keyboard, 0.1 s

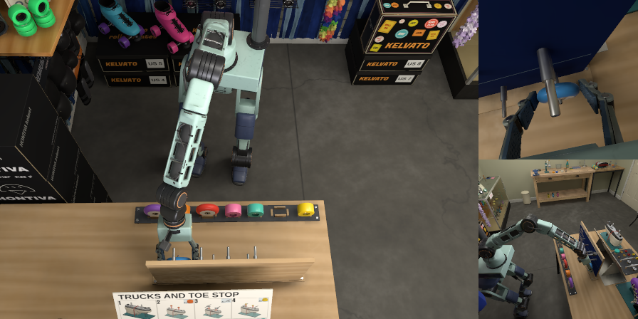R -137 1313 316, 1 91 -41, -100 0 -3, 84. Base. Camera 1400, 4 89 46, 100 -4 0

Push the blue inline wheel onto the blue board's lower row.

> f1 z8
